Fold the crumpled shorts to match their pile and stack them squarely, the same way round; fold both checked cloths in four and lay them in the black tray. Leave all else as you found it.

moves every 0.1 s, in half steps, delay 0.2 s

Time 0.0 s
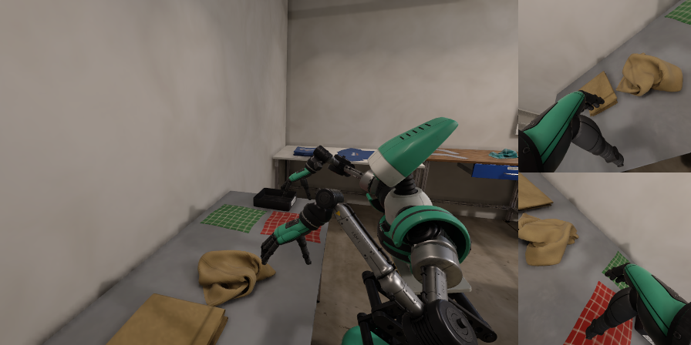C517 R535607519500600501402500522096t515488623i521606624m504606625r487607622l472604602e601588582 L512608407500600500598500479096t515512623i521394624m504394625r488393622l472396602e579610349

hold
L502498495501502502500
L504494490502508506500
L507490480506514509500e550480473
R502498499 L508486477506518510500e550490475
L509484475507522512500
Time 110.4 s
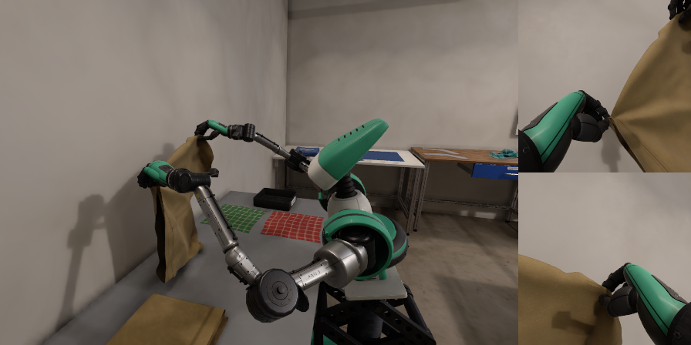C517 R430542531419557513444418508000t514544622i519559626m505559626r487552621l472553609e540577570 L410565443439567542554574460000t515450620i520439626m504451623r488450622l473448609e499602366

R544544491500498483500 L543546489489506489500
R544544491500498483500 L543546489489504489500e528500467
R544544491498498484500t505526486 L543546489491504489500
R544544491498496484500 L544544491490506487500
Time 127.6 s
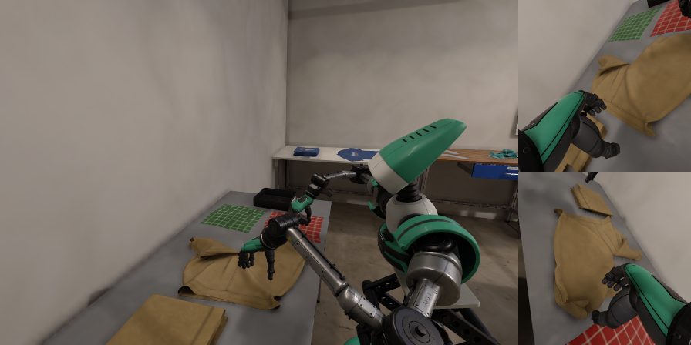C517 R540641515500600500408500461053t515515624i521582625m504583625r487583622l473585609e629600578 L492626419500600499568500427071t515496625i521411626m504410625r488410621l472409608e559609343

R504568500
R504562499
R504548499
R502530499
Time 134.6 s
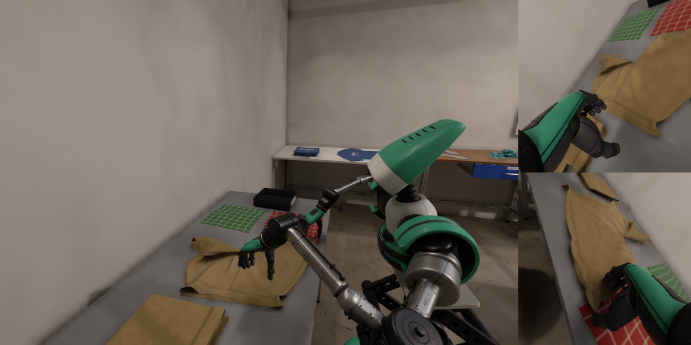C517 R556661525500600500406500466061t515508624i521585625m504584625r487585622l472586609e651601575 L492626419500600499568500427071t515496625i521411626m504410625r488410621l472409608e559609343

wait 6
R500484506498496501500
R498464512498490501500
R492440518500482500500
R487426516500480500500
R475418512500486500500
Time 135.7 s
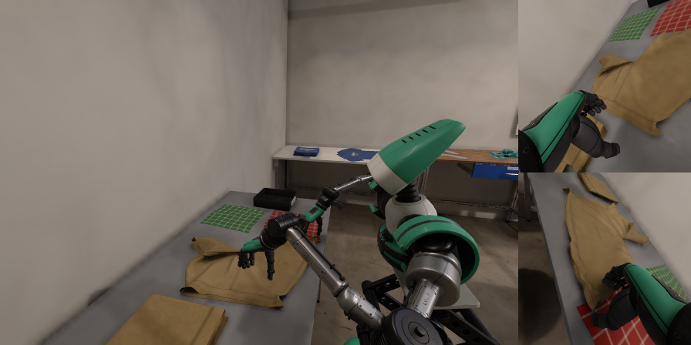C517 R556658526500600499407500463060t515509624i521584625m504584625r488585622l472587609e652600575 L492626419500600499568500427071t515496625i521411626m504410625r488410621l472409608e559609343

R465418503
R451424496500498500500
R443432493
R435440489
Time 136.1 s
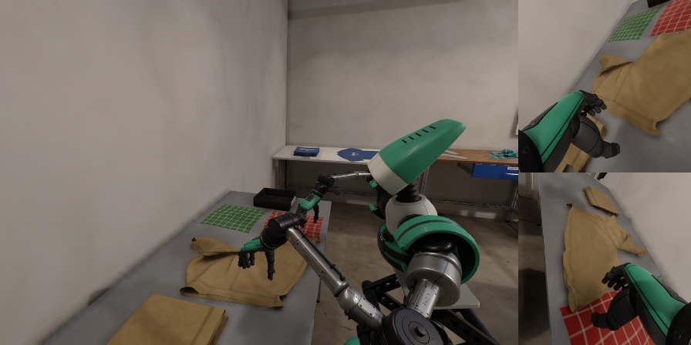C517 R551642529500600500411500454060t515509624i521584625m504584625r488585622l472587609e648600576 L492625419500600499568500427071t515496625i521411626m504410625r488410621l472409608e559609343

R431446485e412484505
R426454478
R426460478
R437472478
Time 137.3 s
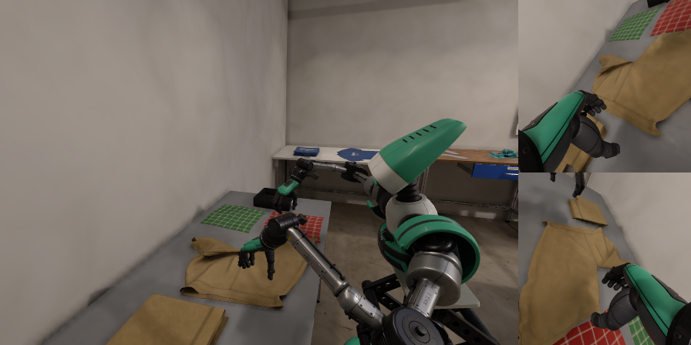C517 R525623522500600500411500454060t515509624i521584625m504584625r488585622l472587609e616596576 L492625419500600499568500427071t515496625i521411626m504410625r488410621l472409608e559609343

B512500500
B519500500
B524500500
B530500500
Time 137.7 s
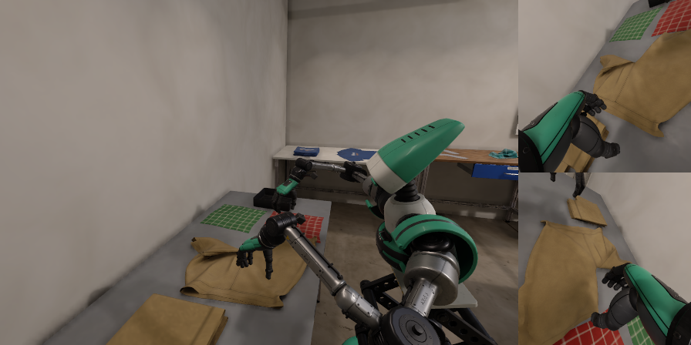C517 R523623522499600500411499454060t515509624i521584625m504584625r488585622l472587609e614596576 L490625420499600499568500427071t515496625i521411626m504410625r488410621l472409608e557609343

B534500500
B538500500
B539500500
B541500500
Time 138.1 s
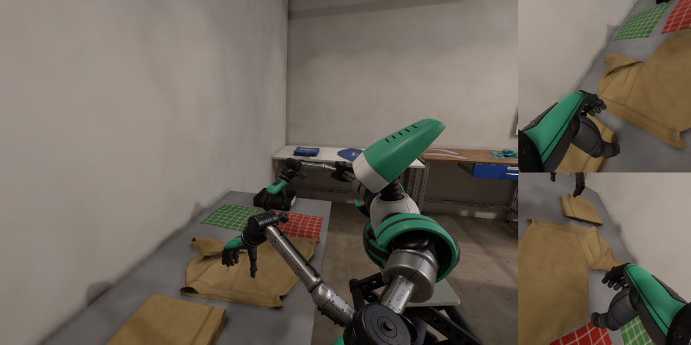C517 R510623525500600500411500454060t515509624i521584625m504584625r488585622l472587609e603596579 L478625422500600499568500427071t515496625i521411626m504410625r488410621l472409608e546609345

B540500500
B539500500
B537500500
B534500500
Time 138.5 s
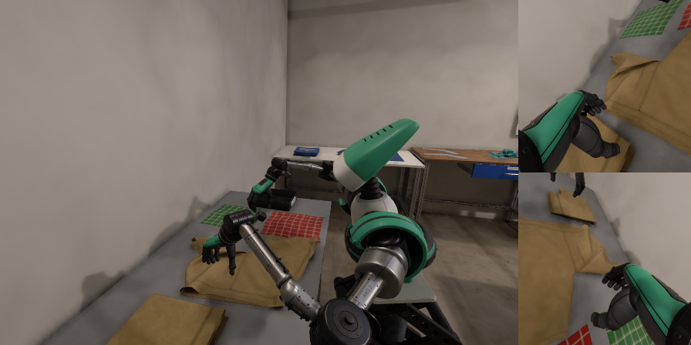C517 R494623529500600500411500454060t515509624i521584625m504584625r488585622l472587609e587596582 L461626426500600499568500427071t515496625i521411626m504410625r488410621l472409608e530609349

B529500500
B523500501
B518500501
B512500500
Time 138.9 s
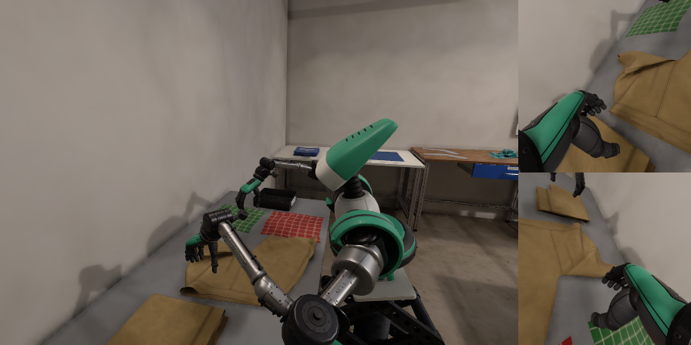C517 R481623532500600500411500454060t515509624i521584625m504584625r488585622l472587609e574596585 L448626429500600499568499427071t515496625i521411626m504410625r488410621l472409608e517609352

hold
hold
hold
hold
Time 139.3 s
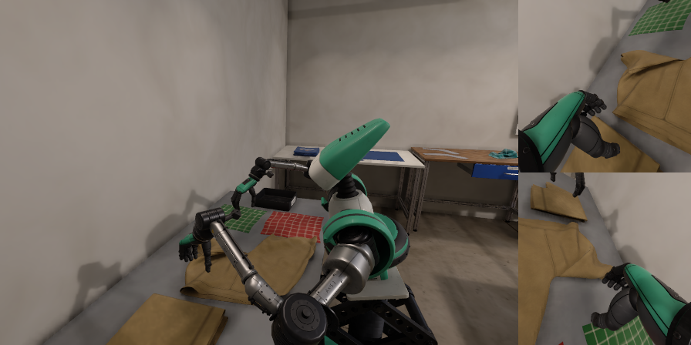C517 R477623532500600500411500454060t515509624i521584625m504584625r488585622l472587609e568596586 L444626429500600499568499427071t515496625i521411626m504410625r488410621l472409608e512609353

hold
hold
R483500500500504500500t500507500i500494500m500495500r500494500l500495500 L491502506500496500500t500496500i500504500m500506500r500506500l500505501
R463500500500508500500t500511500i500489500m500489500r500489500l500490500 L486502512500492500500t500490500i500510500m500511500r500511500l500511501
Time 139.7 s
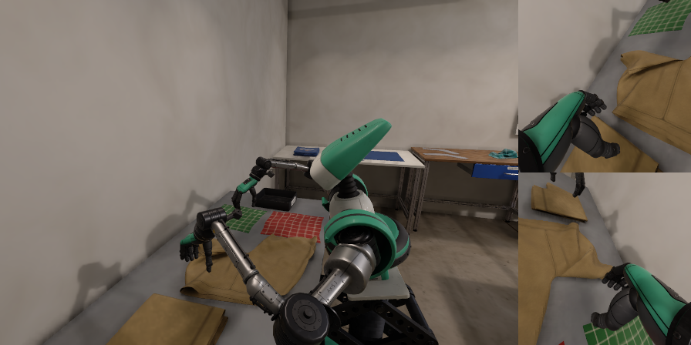C517 R478623532500600500411500454060t515509624i521584625m504584625r488585622l472587609e569596586 L445626429500600499568500427071t515496625i521411626m504410625r488410621l472409608e512609353

R436504498500512500500t500506500i500498500m500499500r500494500l500495500 L471508520500488500500t500489500i500511500m500512500r500512500l500512500
R419508498500516500500t501515498i500493499m500497499r500495500l500496500 L463514526500484500500t500490500i500510500m500505500r500505500l500503500
R411512499500518500500t500501500i500497500m500497500r500497500 L460518529500480500500t500497500i500505500m500505500r500505500l500503500
R411514499500520500500t500502500i500495500m500496500l500497500 L464520528501480502500t500497500i500503500l500502500
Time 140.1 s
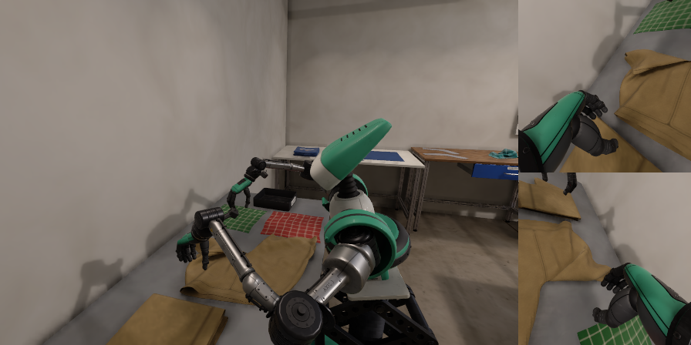C517 R469624532500600500409500459045t515518624i521578625m504578625r488577622l472579610e563596585 L441627432500600499572499431051t515487625i521421626m504421625r488421621l473420609e509609355

R413516498501520502500m500496501l500497500e435492466 L466522527501480502500t500501500m500500501
R414520496501520502500t500507499i500497499m500499500 L465526525501478502500t500495499i500504499m500501500r500501500
R415526498501520502500t501518496i500492498m500497499 L467528526500478500500t500498500i501500500
R415532498501522502500t500501500i500499500m500499500 L468532523500478500500t500496499i500502499m500502499
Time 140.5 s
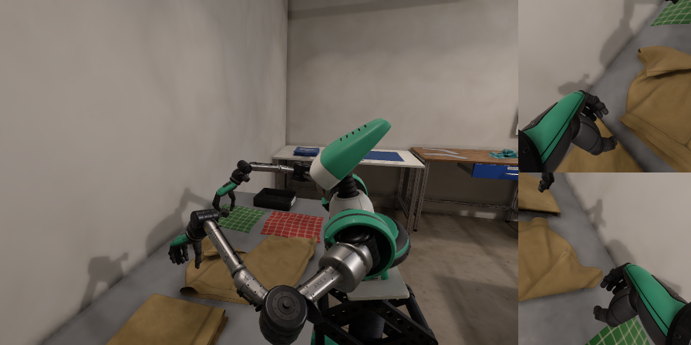C517 R451627532501600500404501472038t515521624i521573625m504574625r488574622l472576610e549595579 L433631438500600499581499442045t515484625i521425626m504423626r488424622l473422609e504611362

R415534498501524502500t500493501i500503501 L470534523501478502500t499500500i500498500m500501500
R419536496501522502500 L472538522501478502500
R425546496501520502500t500494501 L476540520500480500500t500501500
R430556498501518502500e449512447 L479542517500484500500
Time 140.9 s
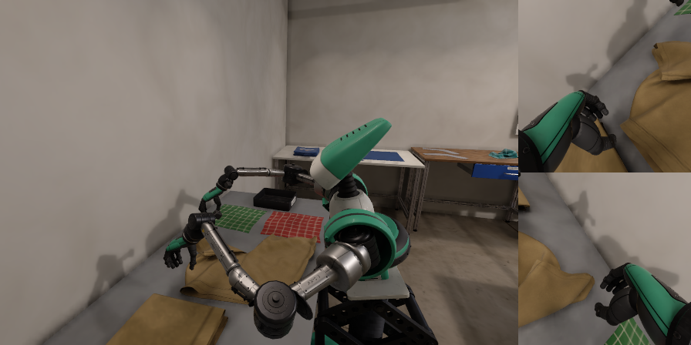C517 R434633531501600500401501487033t515524623i521572625m504573625r488574622l472575610e536596570 L427638442500600500589500455041t515481624i521426625m504425625r488424622l473422609e500613368

R436564498501518502500 L483544516501486502500
R445566496501516502500 L487546512501486502500
R460558497501512502500 L491538510501490502500
R471544499501508502500 L494528507500492500500
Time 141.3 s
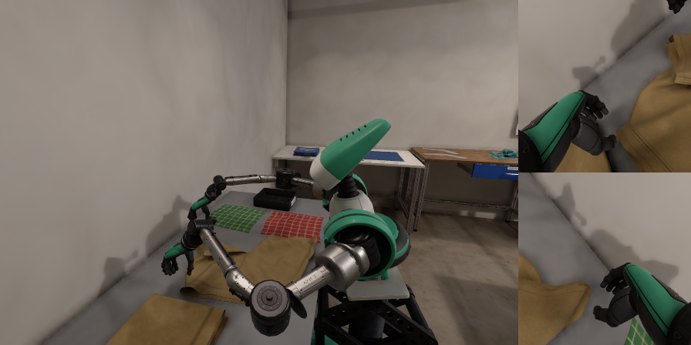C517 R420644530501600499400501499037t515521624i521573625m504573625r488574622l472575610e526599559 L423647446500600500594500466042t515482624i521425625m504425625r488424622l473422609e498617373

R485524500 L497514503
hold
hold
hold
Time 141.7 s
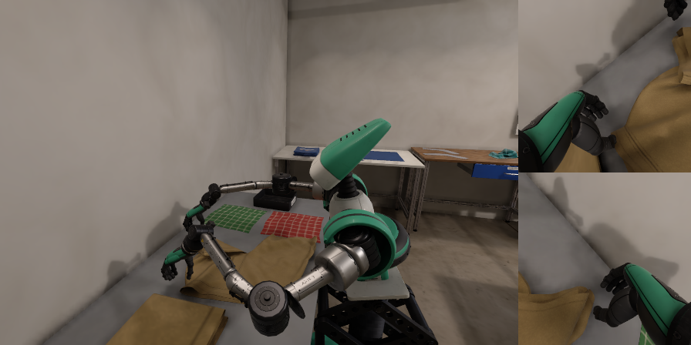C517 R415652530500600500400500504037t515521624i521573625m504573625r488574622l472575610e521603552 L421652447500600500596500471042t515482624i521425625m504425625r488424622l473422609e498619375

L502500499
hold
R500506500 L502506499e500496496
R500512500500502500500 L500512500
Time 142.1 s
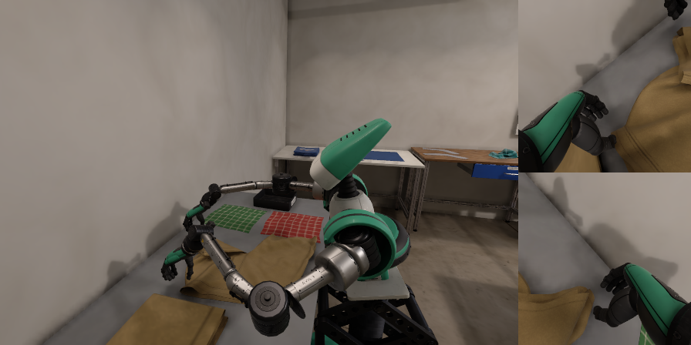C517 R415652530500600500400500504037t515521624i521573625m504573625r488574622l472575610e521603552 L421652447500600500596500471042t515482624i521425625m504425625r488424622l473422609e498619375

R500522500 L500522500
R501528497 L501528502
R501534497 L503532501
R500532496 L503530501
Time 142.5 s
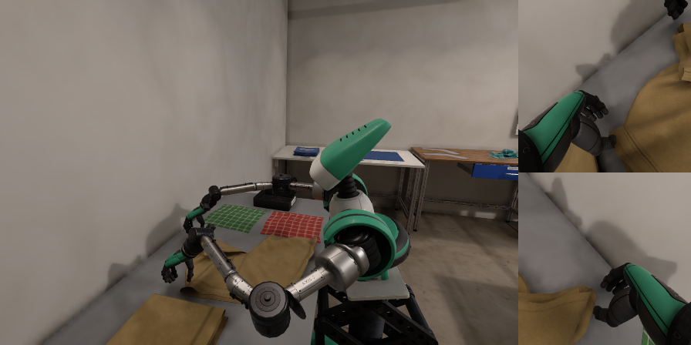C517 R415655530500600500400500504037t515521624i521573625m504573625r488574622l472575610e521604552 L421655447500600500596500471042t515482624i521425625m504425625r488424622l473422609e498619374

R499526498 L502526499
R501518497 L502520499
L502510499501502502500
R502502499
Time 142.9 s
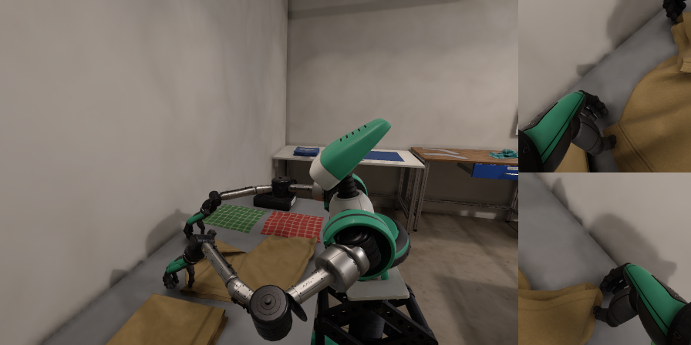C517 R415661530500600500400500505037t515521624i521573625m504573625r488574622l472575610e521607551 L422661447500600500596500471042t515482624i521425625m504425625r488424622l473422609e499622374

hold
hold
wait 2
R500502500 L500502500
R499506498 L500506500
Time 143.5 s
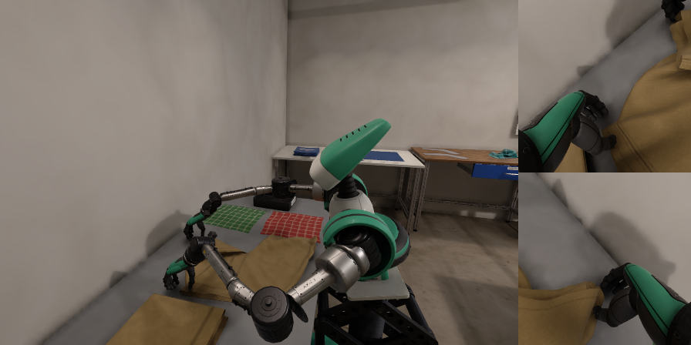C517 R415662529500600500400500504037t515521624i521573625m504573625r488574622l472575610e521608551 L422662447500600500595500470042t515482624i521425625m504425625r488424622l473422609e499622374

R499510498 L500508500499498498500
R500510500 L500510500
R500510500 L500508500
R500512500 L502510499
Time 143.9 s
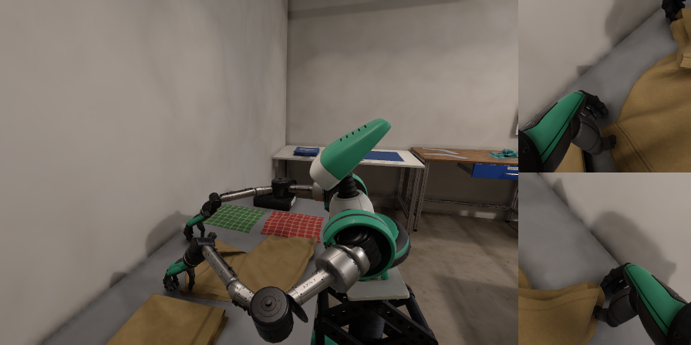C517 R415663529500600500400500504037t515521624i521573625m504573625r488574622l472575610e521608551 L422663447500600500596500470042t515482624i521425625m504425625r488424622l473422609e499623374

R500500500 L500500500
Rt500500501
R499500503 L498496501
hold
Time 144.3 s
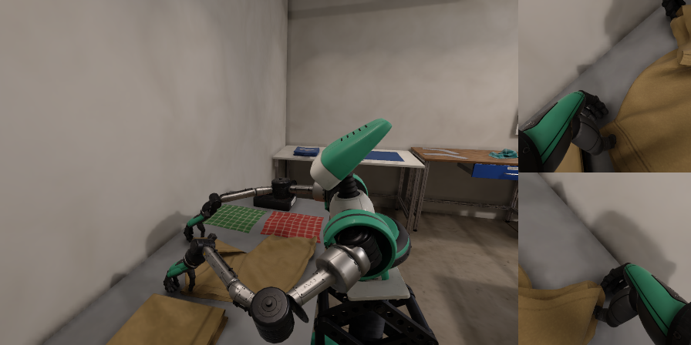C517 R415663529500600500400500504037t515521624i521573625m504573625r488574622l472575610e521608550 L422664446500600500596500471042t515481624i521425625m504425625r488424622l473422609e499623374

hold
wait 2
R503502501 L500502500
R503504501502500499500 L500504500
R501506502t500499499 L500508500
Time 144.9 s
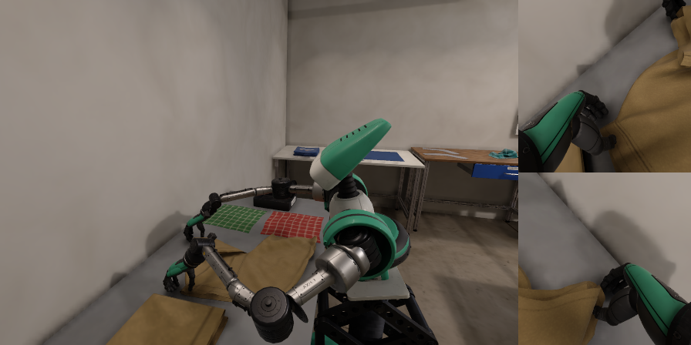C517 R415663529500600500400500504037t515521625i521573625m504573625r488574622l472575610e521608551 L422664446500600500596500470042t515482624i521425625m504425625r488424622l473422609e499623374

L500508500
L500508500
Rt499500500i500499500m500499500r500498500 L500510500t500499500i500501500m500502500r500502500l500501500
Rt500501500r500494500l500495500 Lt500498500m500501500r500506500l500506500
